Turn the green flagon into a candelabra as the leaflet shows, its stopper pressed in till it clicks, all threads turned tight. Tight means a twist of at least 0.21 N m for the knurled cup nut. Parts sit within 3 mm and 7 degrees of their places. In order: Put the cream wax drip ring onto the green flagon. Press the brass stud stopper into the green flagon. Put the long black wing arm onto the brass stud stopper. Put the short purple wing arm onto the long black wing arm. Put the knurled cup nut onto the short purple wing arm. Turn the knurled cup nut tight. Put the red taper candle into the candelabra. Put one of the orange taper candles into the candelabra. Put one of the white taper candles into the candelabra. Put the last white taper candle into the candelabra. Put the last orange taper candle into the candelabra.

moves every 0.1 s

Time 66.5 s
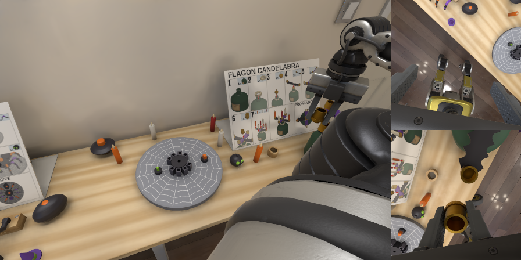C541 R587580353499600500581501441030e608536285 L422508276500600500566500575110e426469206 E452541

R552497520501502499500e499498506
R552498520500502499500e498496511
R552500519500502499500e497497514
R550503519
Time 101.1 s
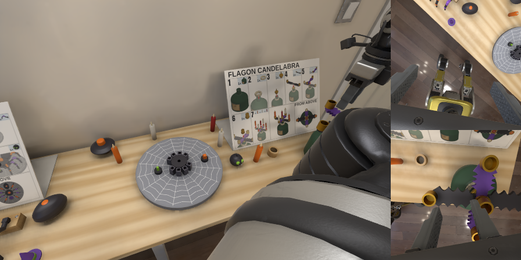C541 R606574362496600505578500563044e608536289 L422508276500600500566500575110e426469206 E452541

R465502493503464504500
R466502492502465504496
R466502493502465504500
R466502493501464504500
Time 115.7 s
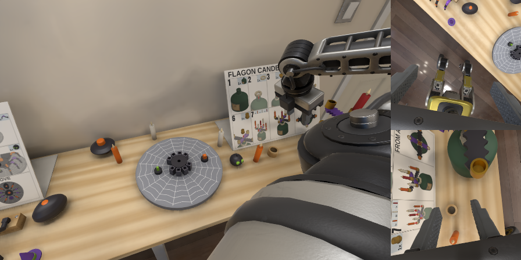C541 R575587361541588523550500413044e601513300 L422508276500600500566500575110e426469206 E452541

R455534497498478504500
R456535496497478503500
R463534497498480503500
R475531497498484503500
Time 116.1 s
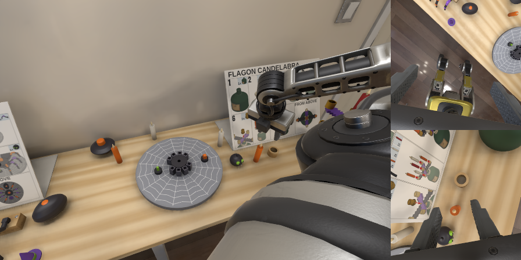C541 R557602359528591531574500433044e597517310 L422508276500600500566500575110e426469206 E452541

R487522498499489502500
R495510500
hold
hold
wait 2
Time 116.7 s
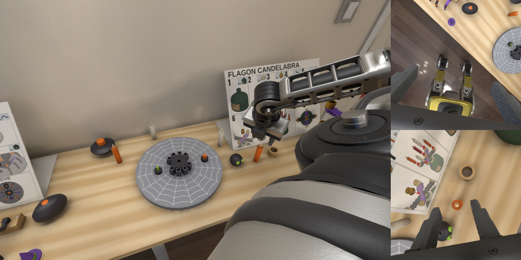C541 R555606359525591532578500438044e596519313 L422508276500600500566500575110e426469206 E452541

hold
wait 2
R501512502
R502525504
R503533504
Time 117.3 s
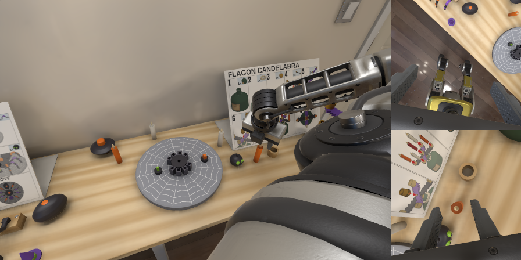C541 R556613360525591532578500438044e595520315 L422508276500600500566500575110e426469206 E452541

R503534505500500500486
R503528504
R502521503
R502511501
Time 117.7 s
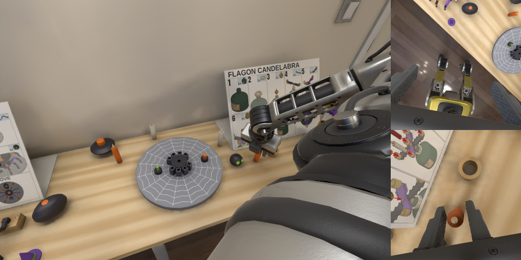C541 R557625362525591532578500438030e591525321 L422508276500600500566500575110e426469206 E452541

hold
hold
R500500500500500500483
hold
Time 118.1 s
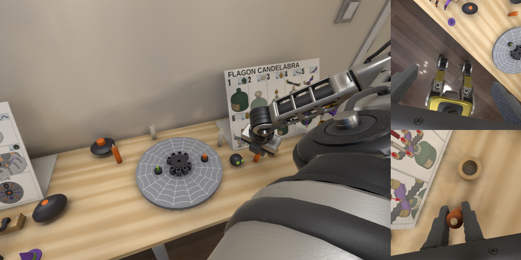C541 R557625362525591532578500438019e591525321 L422508276500600500566500575110e426469206 E452541

hold
hold
R499500500500500500493
R499500500500500500504
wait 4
R501484500e507495491
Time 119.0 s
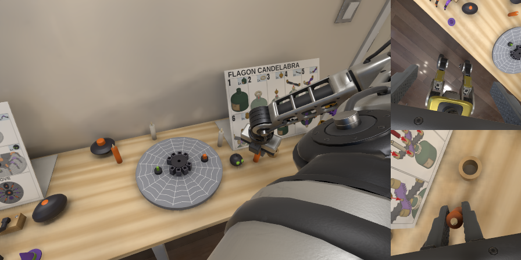C541 R557625362525591532578500438019e590525321 L422508276500600500566500575110e426469206 E452541

R501466500e512489483
R501455500e515484478
R503451502e513485477
R510452508499504500500e512487478
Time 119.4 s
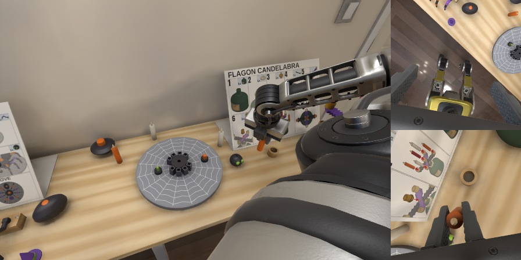C541 R557607362525591532578501438019e596519312 L422508276500600500566500575110e426469206 E452541

R519455513499508500500e509490481
R527461518500511500500e507493485
R534468520500512499500
R539472521500513499500
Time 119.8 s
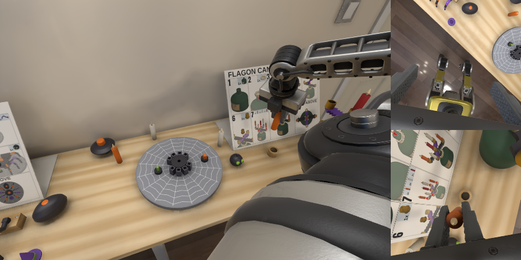C541 R569589369530591527568500427019e600516305 L423508276500600500566500575110e426469206 E452541

R541475520500513500500
R543475518501513500500
R544475515501513500500e502500495
R546476511500513499500e502501496
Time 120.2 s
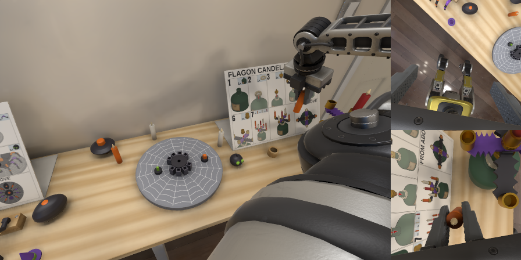C541 R587578377534592521552500415019e601514302 L422508276500600500566500575110e426469206 E452541

R546477509500513499500
R547479506500513499500
R549482504500513500500
R551487500500513500500
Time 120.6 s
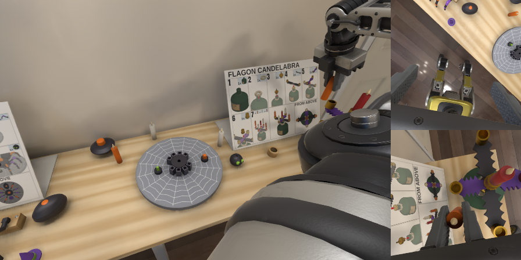C541 R608569380538592513534500406019e601514302 L422508276500600500566500575110e426469206 E452541

R551493497500513499500
R552498494500513499500e500504502
R551501492501512499500e501506503
R550504490501512499500e500507504
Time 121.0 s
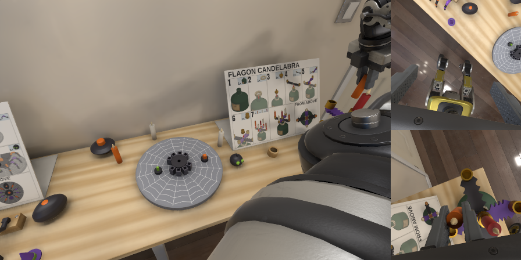C541 R631567378540592506515500401019e601515303 L422508276500600500566500575110e426469206 E452541

R547507488500512500500
R536512490500510500500
R523515493500508499500
R511510496
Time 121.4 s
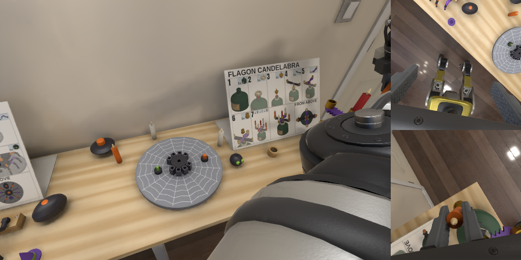C541 R647572374540592500500500400019e600518306 L422508276500600500566500575110e426469206 E452541

hold
R500500500
hold
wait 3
R499501499
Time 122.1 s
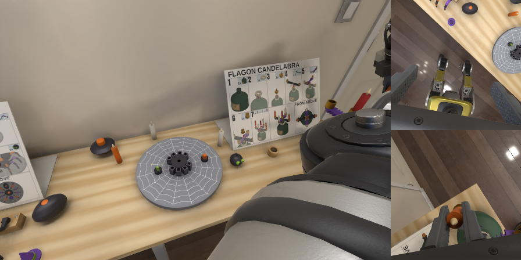C541 R648573373541591499499500400019e600519306 L422508276500600500566500575110e426469206 E452541

hold
R500500500
hold
hold
R500504500
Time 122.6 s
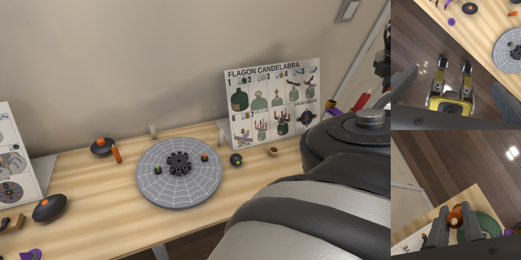C541 R648573373541591499499500400019e600519306 L422508276500600500566500575110e426469206 E452541

R500508501
R500508501
R500506500
R500503500
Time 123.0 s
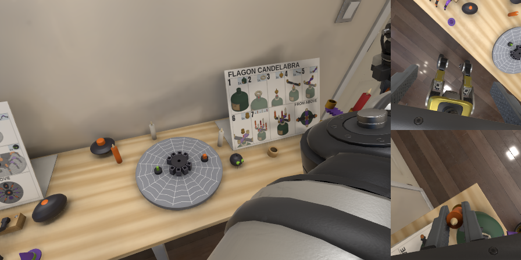C541 R648576373541591499499500400019e600519306 L422508276500600500566500575110e426469206 E452541

R501502500
R501503500
R500504500
hold
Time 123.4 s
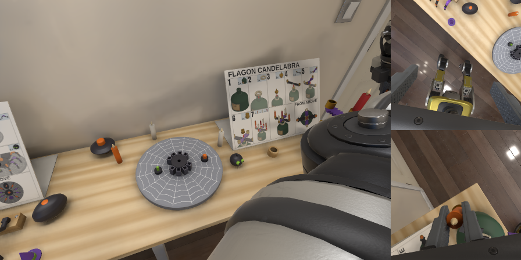C541 R648577373541591499499500400019e600520307 L422508276500600500566500575110e426469206 E452541

hold
hold
R500508500
R500515500
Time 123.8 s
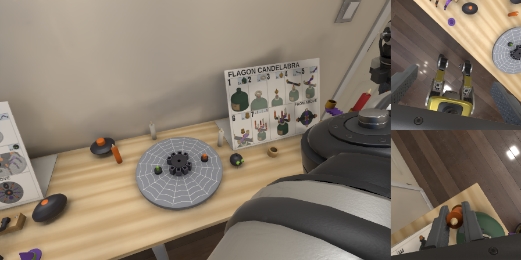C541 R648579373541591499499500400019e600520307 L422508276500600500566500575110e426469206 E452541

R500511500
R500503500
hold
hold
R500501500500501500517
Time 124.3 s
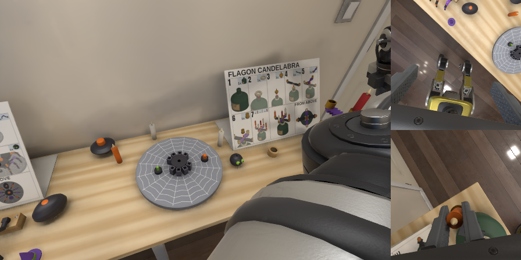C541 R648581373541591499499500400019e600521307 L422508276500600500566500575110e426469206 E452541

hold
R500501500500500500500
hold
R500490500
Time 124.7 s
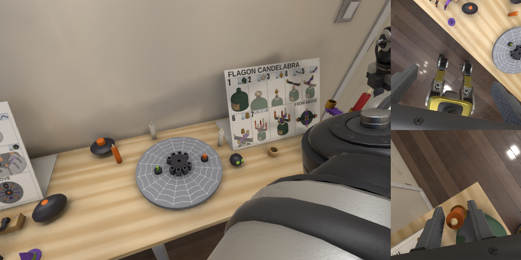C541 R648582373541591499498500400036e600521307 L422508276500600500566500575110e426469206 E452541

R500473500
R495460500e500489496
R485455500500499500500
R472460501500498500500
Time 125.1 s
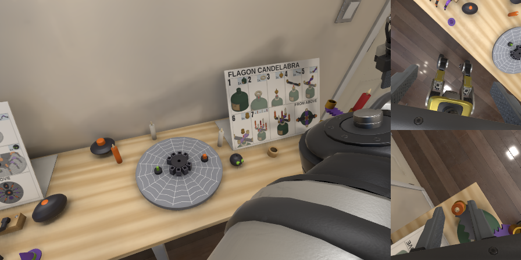C541 R645566373541591500499500400036e600516305 L422508276500600500566500575110e426469206 E452541

R458469502500497500500
R450479503500496500503
R446487503499496500500e500493495
R445495502499496500500e500498499
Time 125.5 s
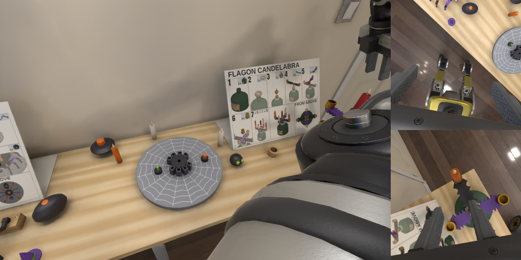C541 R624556374541591502504500400039e600510301 L423508276500600500566500575110e426469206 E452541

R444504503500495501500
R444511503500495501504
R444514503500496500500
R446515502499496500500
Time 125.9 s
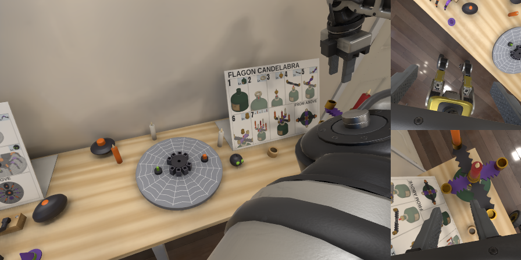C541 R600560376541591505511501401043e599511304 L422508276500600500566500575110e426469206 E452541

R446515502499496501500
R446515503500496501503e492513520
R446515503500496500500e490516523
R446515503500495500500e487518526
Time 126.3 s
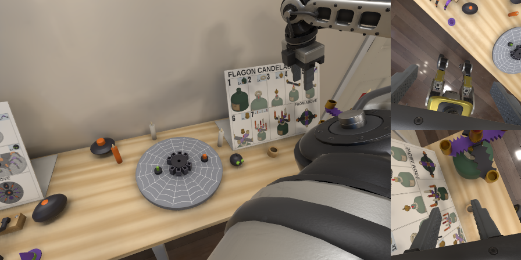C541 R576566376541591507517500402046e595515313 L422508276500600500566500575110e426469206 E452541

R446515503500495501500e484520527
R446515503500496501500
R447516502500496500500
R447517503500496500500
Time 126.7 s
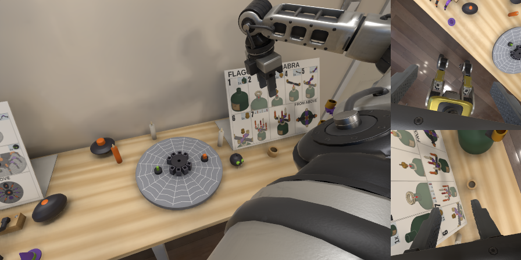C541 R553572377540591510524500403046e586526325 L422508276500600500566500575110e426469206 E452541

R448520503500495500500
R452526502500495500500
R457533502500496500500
R466541502500496500500
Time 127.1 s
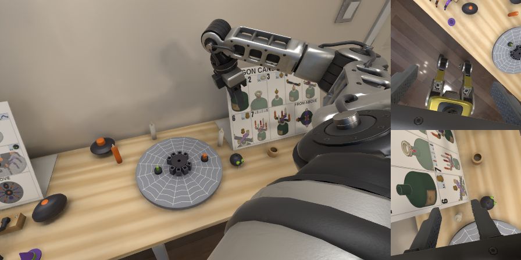C541 R532584378539591512530500405046e572540336 L422508276500600500566500575110e426469206 E452541

R475547502500495500500
R484546501500496500500
R490539500500497501500e493510501
R495526500
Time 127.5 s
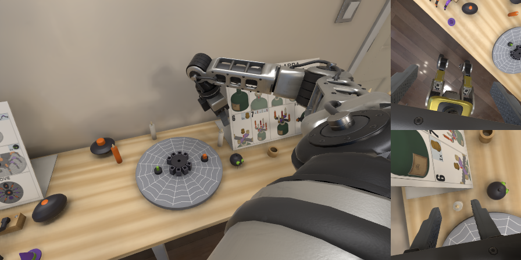C541 R524603379538591514536499407046e566548337 L423508276500600500566500575110e426469206 E452541

R498511501501499500500
hold
hold
hold
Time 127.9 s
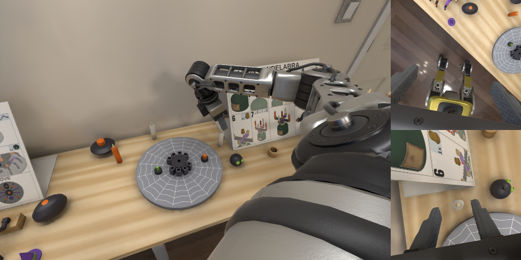C541 R523606379538591515536500407046e565549337 L422508276500600500566500575110e426469206 E452541

hold
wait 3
R502512499
R503525500500500500497
R504533501
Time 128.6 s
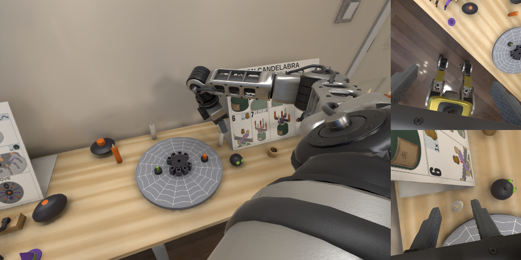C541 R524611379538591515537500407043e565550337 L422508276500600500566500575110e426469206 E452541

R506534502500500501488
R505529502
R503521501
R502511501
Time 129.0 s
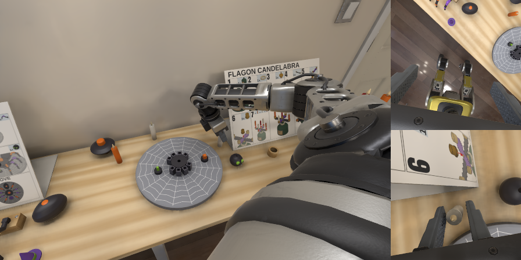C541 R526624379538591515536500407031e565554336 L422508276500600500566500575110e426469206 E452541

hold
hold
R500500500500500500483
hold
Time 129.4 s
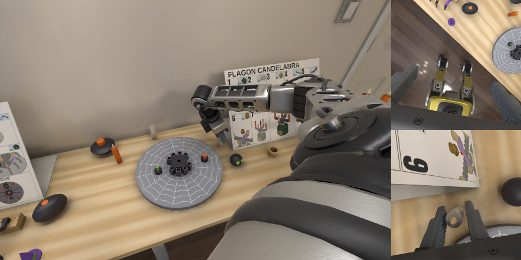C541 R526625380538591515537500407019e565554336 L422508276500600500566500575110e426469206 E452541

hold
hold
R500500500500500500493
R500500500500500500504
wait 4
R500483500
R500464500
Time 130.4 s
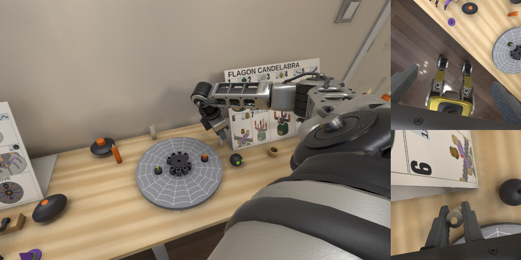C541 R526620380538591515537500407019e565553336 L422508276500600500566500575110e426469206 E452541

R500452500
R500448499
R500446500
R501446500
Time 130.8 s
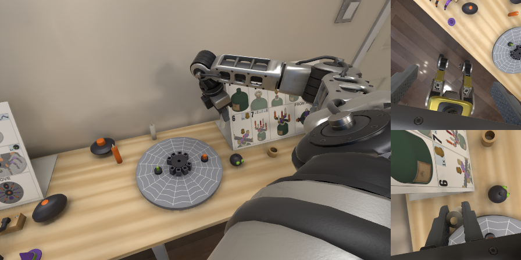C541 R526597380537592515537500407019e569546337 L422508276500600500566500575110e426469206 E452541

R507447500500502499500
R516451501500504499500
R532467501499506500500
R546483501499508500500
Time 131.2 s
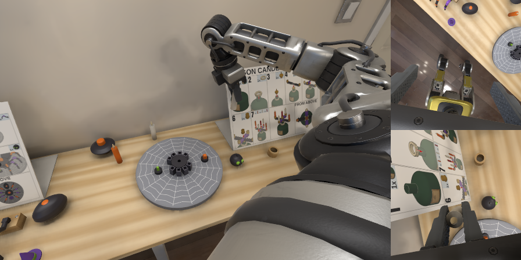C541 R536579380539591512530500405019e573538335 L422508276500600500566500575110e426469206 E452541

R554491502500509500500
R554492502500508500500
R554491501500508500500
R554491501500509500500
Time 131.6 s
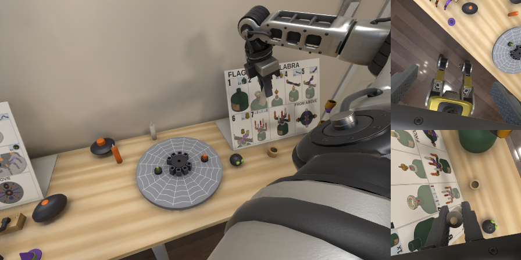C541 R560575381540591507517500402019e586525325 L422508276500600500566500575110e426469206 E452541

R554491502500509500500
R554492502500508500500e514483480
R554492501500508500500e512487482
R554491501500509499500e509490485
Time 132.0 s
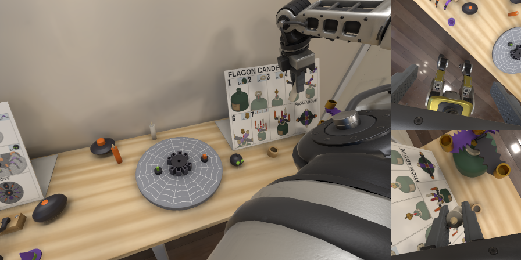C541 R584572382540592502505500400019e593517317 L422508276500600500566500575110e426469206 E452541

R554491501500509499500
R553492502500508500500
R553492502500508500500
R550495502501508499500
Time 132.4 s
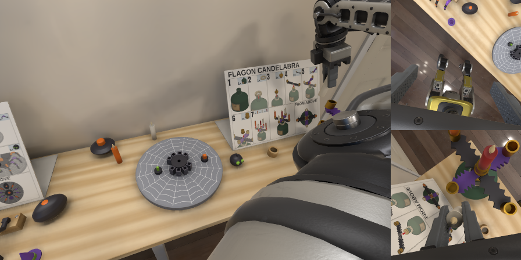C541 R607568382540592496491500400019e594514313 L422508276500600500566500575110e426469206 E452541

R540503501500507499500
R526510500500505499500
R512509500
hold
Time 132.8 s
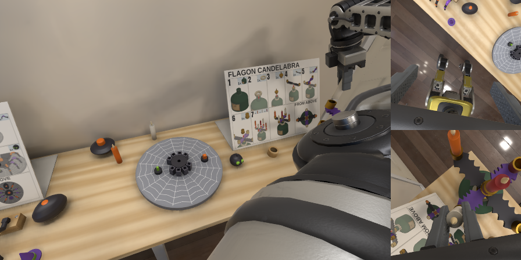C541 R617571382541591494485500401019e594515314 L422508276500600500566500575110e426469206 E452541

R500500500
hold
R500501500
R498505500
R497508500
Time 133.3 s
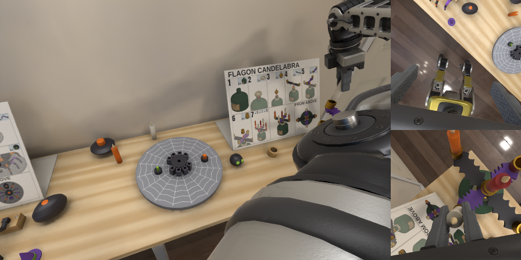C541 R617572383541591494486500401019e594515314 L422508276500600500566500575110e426469206 E452541

R498508500
R499505500
R500503500
R501502500
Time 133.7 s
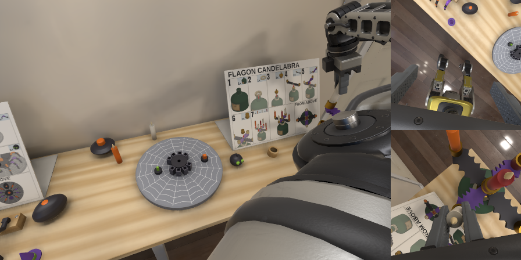C541 R616574383541591494486500401019e594516314 L422508276500600500566500575110e426469206 E452541

R501503500
R500504500
hold
hold
hold
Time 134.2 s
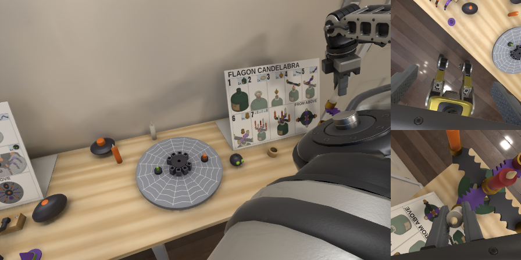C541 R617576383541591494486500401019e594516314 L422508276500600500566500575110e426469206 E452541

R500508500
R500514500
R500511500
hold
